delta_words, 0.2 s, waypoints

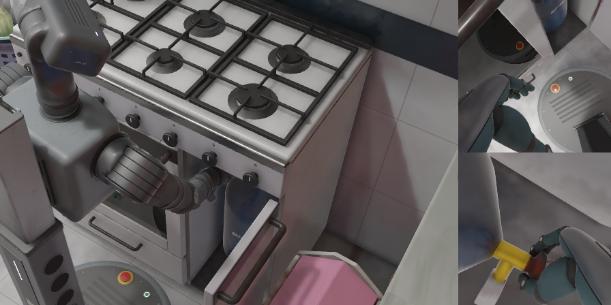R 170 1361 1161, 98 18 5, -5 0 100, 29, tips 23 28 122, 24 66 125, 6 78 125, -10 42 56, -22 42 51. L -279 1283 950, -28 83 -47, -53 -55 -65, 96, tips 15 12 123, 21 -106 124, 4 -106 125, -13 -107 122, -28 -104 102. Camera 1917, 3 75 66, 100 -3 0

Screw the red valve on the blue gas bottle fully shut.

R left 1 away 1 tipaway 0 open 4t498496501i500503500m500503500r500500501l500500500 L right 1t500500500m500500500
